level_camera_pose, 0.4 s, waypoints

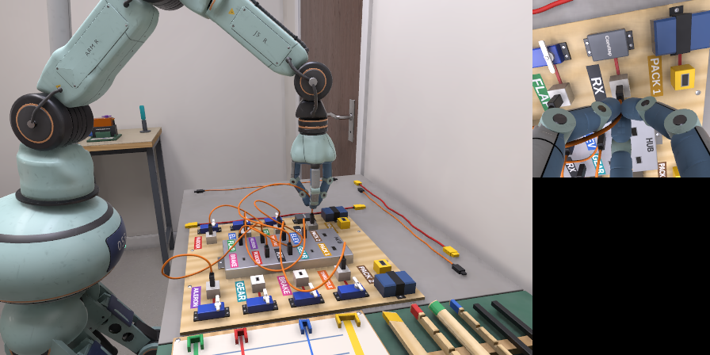R 90 290 709, 0 100 0, 87 0 -50, 2, tips 0 -9 147, 7 4 147, -8 5 147. Base. Camera 367, -1 31 95, 100 4 0
R522572427500600500587500450002t500500500i500500500m500500500 B500500500

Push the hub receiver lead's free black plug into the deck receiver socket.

R522573427500600500587500451001t500502500i500500499m502499498 B499500500
